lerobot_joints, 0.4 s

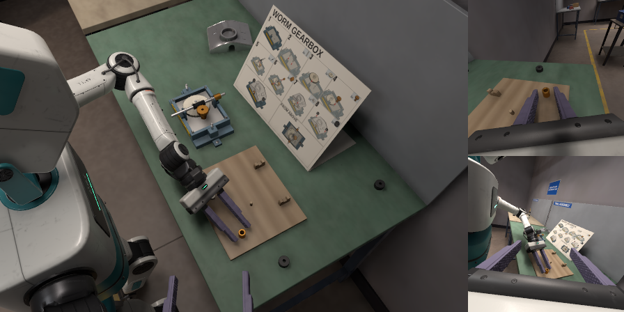R joints -31 34 65 134 -45 81 -55, 280 -266 234, 47 87 -12, 88 -45 14, 128. L joints 75 28 -101 115 -146 28 43, 417 -131 19, 29 -80 -53, -94 -34 0, 41. Torso joints 338. Base. Camera 250 -445 936, 25 48 -84, 88 -48 -2
{"right_j1.pos": -30.6, "right_j2.pos": 34.4, "right_j3.pos": 64.6, "right_j4.pos": 134.3, "right_j5.pos": -44.9, "right_j6.pos": 81.4, "right_j7.pos": -55.0, "right_grip.pos": 100, "left_j1.pos": 75.0, "left_j2.pos": 28.0, "left_j3.pos": -100.6, "left_j4.pos": 114.5, "left_j5.pos": -145.8, "left_j6.pos": 28.3, "left_j7.pos": 43.5, "left_grip.pos": 32, "t1.pos": 337.8, "forward.pos": 0.0, "left.pos": 0.0, "turn_left.pos": 0.0}

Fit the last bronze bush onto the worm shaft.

{"right_j1.pos": -30.6, "right_j2.pos": 34.4, "right_j3.pos": 64.6, "right_j4.pos": 134.3, "right_j5.pos": -44.9, "right_j6.pos": 81.4, "right_j7.pos": -55.0, "right_grip.pos": 100, "left_j1.pos": 75.1, "left_j2.pos": 28.0, "left_j3.pos": -100.6, "left_j4.pos": 114.6, "left_j5.pos": -145.8, "left_j6.pos": 28.4, "left_j7.pos": 43.5, "left_grip.pos": 0, "t1.pos": 337.8, "forward.pos": 0.0, "left.pos": 0.0, "turn_left.pos": 0.0}
